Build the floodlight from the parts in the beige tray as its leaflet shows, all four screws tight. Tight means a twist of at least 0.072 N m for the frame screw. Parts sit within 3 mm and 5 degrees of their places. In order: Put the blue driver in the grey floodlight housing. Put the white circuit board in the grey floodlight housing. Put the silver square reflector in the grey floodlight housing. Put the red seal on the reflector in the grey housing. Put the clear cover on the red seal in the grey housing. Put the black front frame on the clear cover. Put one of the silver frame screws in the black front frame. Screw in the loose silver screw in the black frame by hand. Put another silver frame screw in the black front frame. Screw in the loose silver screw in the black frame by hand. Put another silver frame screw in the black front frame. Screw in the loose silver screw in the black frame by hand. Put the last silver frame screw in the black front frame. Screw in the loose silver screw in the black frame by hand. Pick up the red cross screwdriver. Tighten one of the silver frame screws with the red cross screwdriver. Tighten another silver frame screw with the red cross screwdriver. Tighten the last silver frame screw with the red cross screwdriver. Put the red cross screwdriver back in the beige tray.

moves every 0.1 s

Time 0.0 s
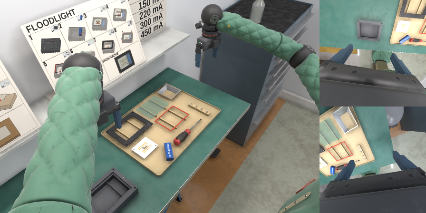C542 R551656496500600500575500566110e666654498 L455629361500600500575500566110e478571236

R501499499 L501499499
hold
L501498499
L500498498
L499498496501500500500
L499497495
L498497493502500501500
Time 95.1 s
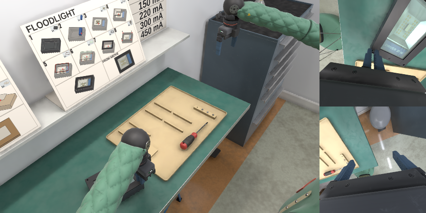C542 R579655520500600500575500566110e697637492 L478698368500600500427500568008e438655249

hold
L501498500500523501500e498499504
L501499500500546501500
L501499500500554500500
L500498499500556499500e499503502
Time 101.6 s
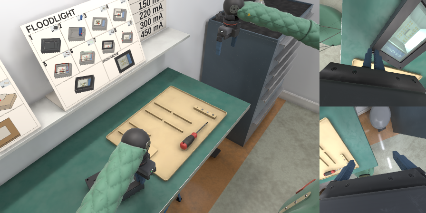C542 R579655520500600500575500566110e696637492 L478699368500600500418500558008e439654248

L501499499500501500497
hold
hold
L501499499500504500500
L501499499500523500500
L501499499500543500500
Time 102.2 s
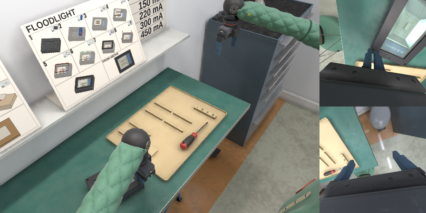C542 R579655520500600500575500566110e696637492 L478699368500600500435500576008e439654249

L501499500500551500500e498502504
L501499500500554500500
L501499500500553500500
L501499499500553500500e499501503
L501499499500554500500
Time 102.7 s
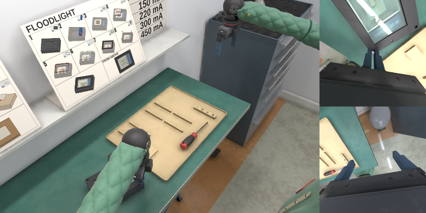C542 R579655520500600500575500566110e696637492 L478699368500600500531500595008e438654249

L501499499500553500500
L501499500500553500500
L501499500500553500500e499501506
L501499500500553499500
L501499500500554500500
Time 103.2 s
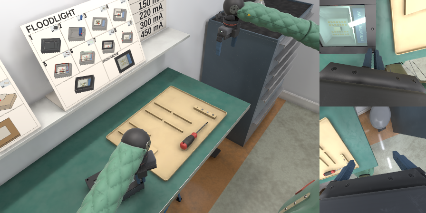C542 R579655520500600500575500566110e696638492 L478699368500600500597500524008e438656249

L501499500500554500500
L501499500500553500500e498501503
L501499500500553500500
L501499500500554500500
L501499499500554499500
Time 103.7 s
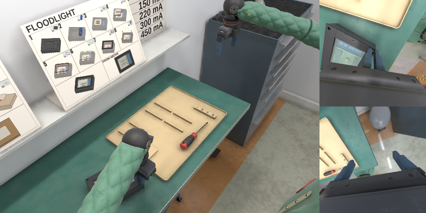C542 R579655520500600500575500566110e697637492 L478699368500600500571500429008e438657249

Re494501501 L501499499500554499500e499502503
L501499499500553500500
L501499499500554500500
L501499499500553500500e499502504
L501499499500554500500
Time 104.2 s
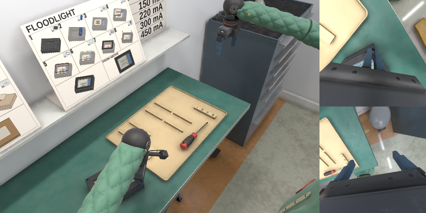C542 R579655520500600500575500566110e697637492 L478699368500600500477500403008e438658249

L501499499500553500500
L501499499500553500500e499503504
L501499499500553499500
L501499499500553499500
L501499499500554500500e499502504
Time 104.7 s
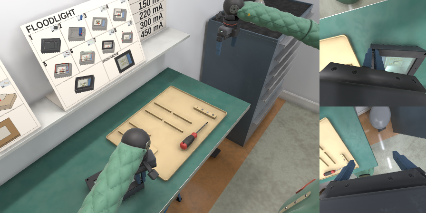C542 R579655520500600500575500566110e697637492 L478699368500600500405500469008e438659249

L501499499500554500500
L501499499500542500505
L501499499500521500500
hold
hold
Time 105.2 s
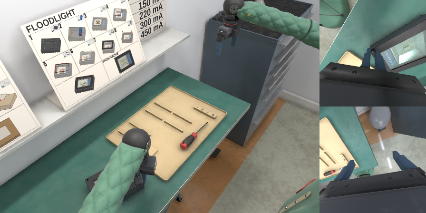C542 R579655520500600500575500566110e697637492 L478699368500600500402500518013e438659249

L500498499500490500500
L500498499500469500500e500498503
Re494504502 L501499500500452500500
L501499500500448500500e499498504
L500499499500447500500
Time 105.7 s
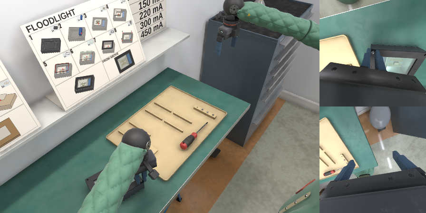C542 R579655520500600500575500566110e696637492 L478699368500600500414500448013e438658250

L500498499500446500500
L501499499500447500500
L500499499500446501500e499498503
L500499499500446501500
L501498499500447500500
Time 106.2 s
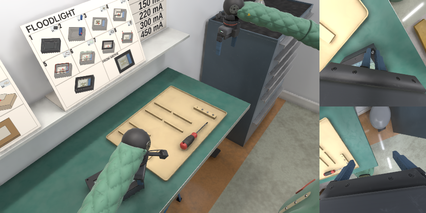C542 R579655520500600500575500566110e696637492 L478699368500600500500500400013e438658249

L501498499500446500500e499500504
L500499500500447500500
L500499500500446500500
L501499499500446500500e499497502
L501498499500446500500
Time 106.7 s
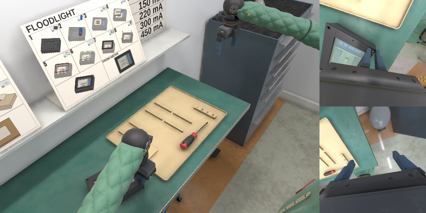C542 R579655520500600500575500566110e696637492 L478699368500600500585500447013e438657249

L501498499500447500500
L500499499500446500500
L500499499500446500500e499499503
L500499499500446500500
L501499500500447500500
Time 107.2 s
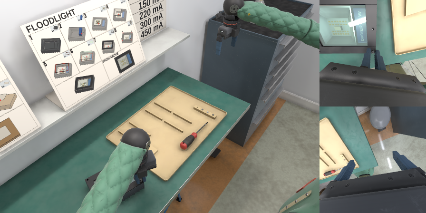C542 R579655520500600500575500566110e697636492 L478699368500600500589500545013e438656249

L501499499500446500500e499500503
L501498499500447500500
L501498499500447500500e499499503
L500499500500447500500
L500499499500446500500e499499503
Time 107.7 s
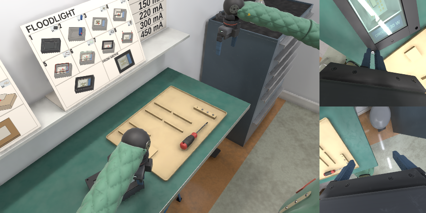C542 R579655520500600500575500566110e697637492 L478699368500600500509500600013e438655249

L501499499500447500500
L501499499500446501500e499498504
L500499499500447501500
L500498500500447500494
L500498500500465500500
